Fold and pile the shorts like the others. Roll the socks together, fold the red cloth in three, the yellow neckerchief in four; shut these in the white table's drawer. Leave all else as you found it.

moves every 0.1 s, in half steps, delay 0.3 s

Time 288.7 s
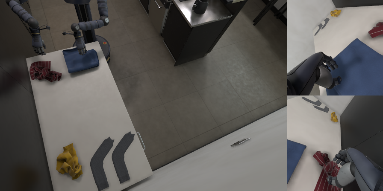C564 R325807490501600500508500400049t515515624i521579625m504579625r487579622l472582609e265761572 L392834512500600500468500595026t515473625i521433626m504431626r487433622l473430610e443805589

R458508508500524500500 L456544520t500496499i500503499m500503499e484500498
R467508505500518500500 L469534517t499508502i500497501m500501500e497492491
R479506505500512500500 L476524512e500488490
R490502502 L489512506i500497501e501492494
R496502501
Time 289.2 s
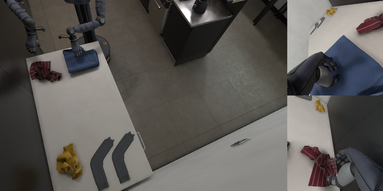C564 R311810491500600500483500401049t515515624i521579625m504579625r487579622l472582609e260760576 L378848515500600500468500595012t515464623i521439624m504436625r487435622l473433610e434806589

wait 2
L500500500
hold
L499500504
R502498500500502500500 L497500508
L496502512
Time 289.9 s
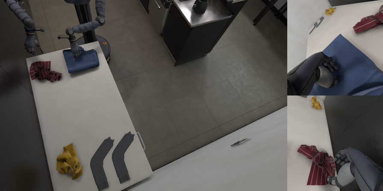C564 R309810492500600500481500402049t515515624i521579625m504579625r487579622l472582609e260760577 L377850516500600500468500595019t515470624i521436625m504436625r487435622l473433610e434805588

L493502517
L490502523
L488502526
L487504528
L487502530
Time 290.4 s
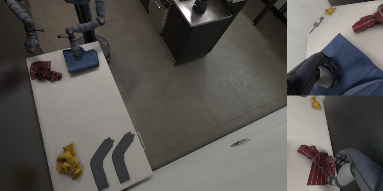C564 R309810492500600500480500402049t515515624i521579625m504579625r487579622l472582609e260760577 L375850519500600500468500595019t515470624i521436625m504436625r487435622l473433610e434806589

L487502530
L487502530
L487502530
L487500530t500501500
L487500530e499506506
